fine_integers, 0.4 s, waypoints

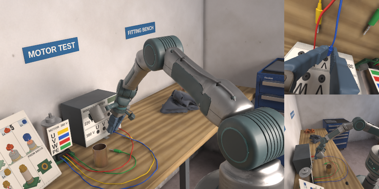R 778 -272 878, 44 6 -89, -2 100 6, 10. Camera -140 625 1498, 59 -74 -33, -80 -60 -6
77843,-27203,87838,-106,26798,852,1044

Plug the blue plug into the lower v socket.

79941,-27388,87852,-235,26742,808,0
